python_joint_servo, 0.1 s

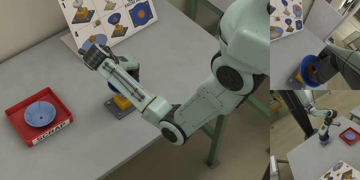R joints 4 16 92 -39 -109 85, 556 -154 150, 0 0 -100, -20 -98 0, 22, tips 19 28 149, 20 85 150, 8 52 87, -13 48 78. Torso joints 828. Base. Camera -127 683 1442, 37 -50 -78, -81 -59 -1
arm.servo_j([0.064, 0.272, 1.610, -0.677, -1.898, 1.483])
arm.gripper.move(0.022)
arm.move_thumb(0.019, 0.028, 0.149)
arm.move_index(0.020, 0.085, 0.150)
arm.move_middle(0.008, 0.052, 0.087)
arm.move_ring(-0.013, 0.048, 0.078)
torso.move(0.828)
base.move(0.000, 0.000, 0.000)

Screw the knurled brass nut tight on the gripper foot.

arm.servo_j([0.063, 0.268, 1.662, -0.685, -1.915, 1.424])
arm.gripper.move(0.023)
arm.move_thumb(0.020, 0.026, 0.149)
arm.move_index(0.020, 0.086, 0.150)
arm.move_middle(0.008, 0.052, 0.089)
arm.move_ring(-0.013, 0.048, 0.079)
